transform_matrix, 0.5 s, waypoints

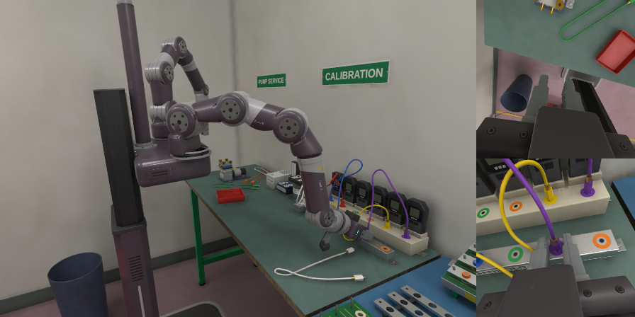R 545 -452 51, 86 0 -51, 0 -100 -1, 23. L 295 395 304, 0 0 -100, 10 -99 0, 23. Base. Camera -149 -1020 533, 40 88 -25, 91 -42 -5
right matrix: 0.510 -0.004 0.860 0.545 -0.009 -1.000 0.001 -0.452 0.860 -0.008 -0.510 0.051; gripper: 0.023
left matrix: 0.995 0.102 0.004 0.295 0.102 -0.995 0.000 0.395 0.004 0.001 -1.000 0.304; gripper: 0.023
base: 0.000 0.000 0.000

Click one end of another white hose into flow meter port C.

right matrix: 0.504 -0.050 0.862 0.525 -0.033 -0.999 -0.039 -0.461 0.863 -0.009 -0.505 0.072
left matrix: 0.995 0.102 0.004 0.295 0.102 -0.995 -0.001 0.395 0.004 0.002 -1.000 0.304
